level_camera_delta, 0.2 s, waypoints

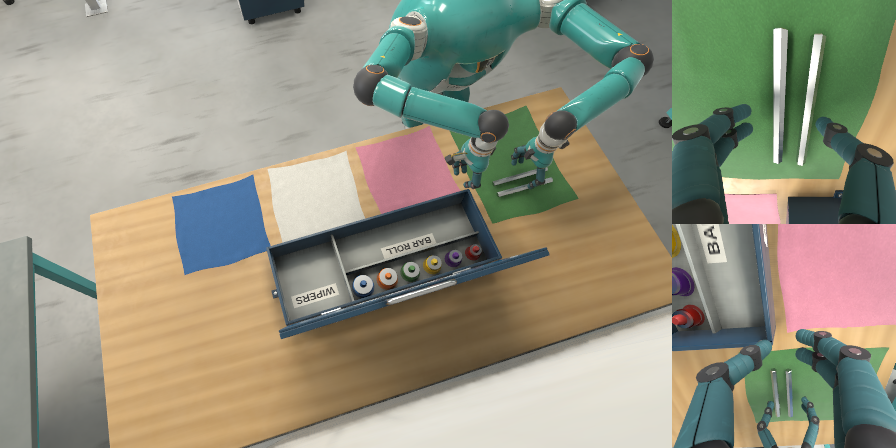R 336 1047 582, -1 100 0, -28 0 96, 26, tips 0 -22 146, 12 21 147, -12 21 146. L 548 1136 644, 1 100 -1, 27 -1 -96, 71, tips 0 45 146, 12 -44 146, -12 -43 147. Base. Camera 1180, -2 92 39, 100 2 0

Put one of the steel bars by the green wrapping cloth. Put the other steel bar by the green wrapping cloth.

R500500500500500500499t500501500i500500500m500500500 L501499497500500500501t500501500i500499501m500499500 B500500500
